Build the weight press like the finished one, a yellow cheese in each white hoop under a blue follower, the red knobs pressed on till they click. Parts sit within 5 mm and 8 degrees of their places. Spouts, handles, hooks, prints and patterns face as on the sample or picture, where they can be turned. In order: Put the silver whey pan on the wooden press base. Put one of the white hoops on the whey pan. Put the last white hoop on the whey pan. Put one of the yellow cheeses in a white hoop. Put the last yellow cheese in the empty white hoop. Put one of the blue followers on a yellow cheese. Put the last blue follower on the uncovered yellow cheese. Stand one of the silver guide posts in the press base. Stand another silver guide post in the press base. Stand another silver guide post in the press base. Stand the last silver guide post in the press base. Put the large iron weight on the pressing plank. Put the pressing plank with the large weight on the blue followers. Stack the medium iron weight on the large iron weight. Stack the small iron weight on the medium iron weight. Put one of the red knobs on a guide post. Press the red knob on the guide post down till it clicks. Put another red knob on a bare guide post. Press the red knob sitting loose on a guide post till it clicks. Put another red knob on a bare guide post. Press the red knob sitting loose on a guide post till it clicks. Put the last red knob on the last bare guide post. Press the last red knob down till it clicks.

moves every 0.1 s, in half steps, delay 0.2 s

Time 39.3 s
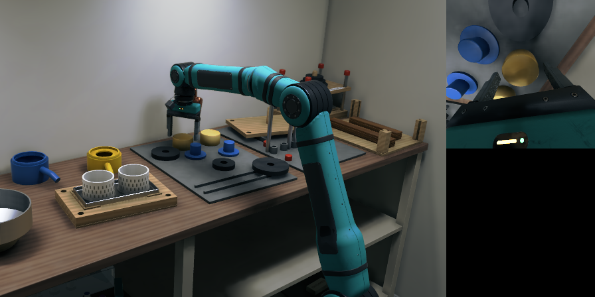C521 R473674725500600500405500531091

R504496499500500500497
hold
R502498499501500502497
hold
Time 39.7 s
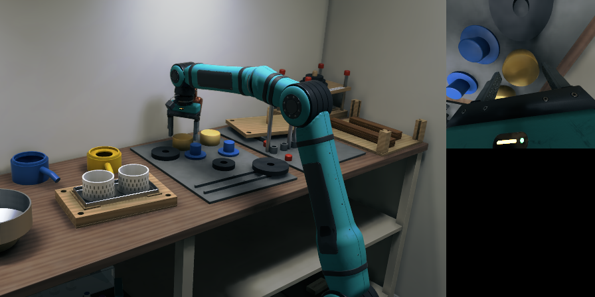C521 R473674725500600500405500531085

R502496499500500500497
R502496499500500500500
R502498499500500500497
hold
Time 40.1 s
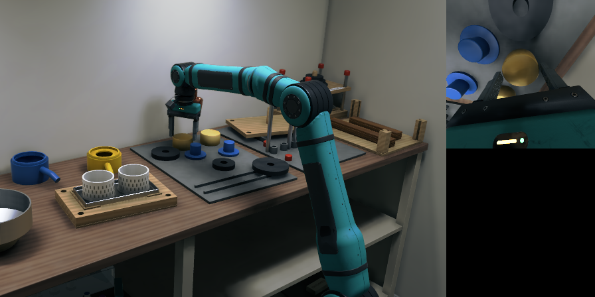C521 R473674725500600500405500531079

R504496499500500500497
hold
R501496497500500500497
hold
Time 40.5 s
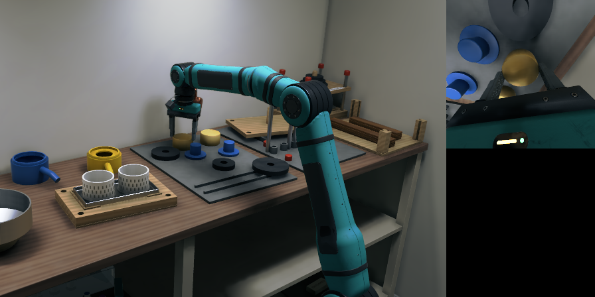C521 R473674725500600500405500531073

hold
hold
hold
R499470490
R491444473
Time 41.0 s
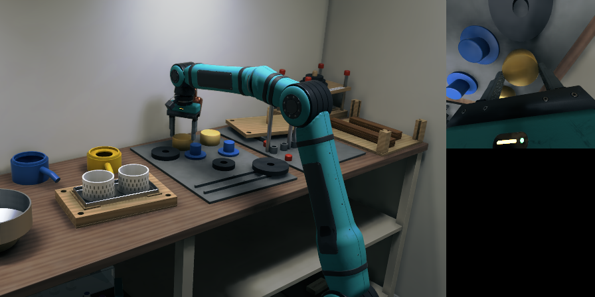C521 R473674725500600500405500531071

R479426442
R467422412
R455432388
R449438376
